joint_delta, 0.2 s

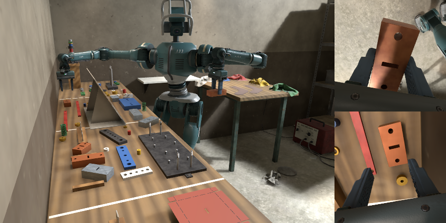R joints 103 88 -105 67 -90 89 -67, 351 -668 963, -2 -1 -100, 72 -69 0, 54. L joints 87 89 -74 134 99 -100 4, 292 342 1028, -1 1 -100, -67 -74 0, 44. Torso joints 404. Base. Camera 1686 594 1344, -89 -35 -30, -37 93 1

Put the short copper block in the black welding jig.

R464498483497521450496500 L504499504500505495502490 B500500500
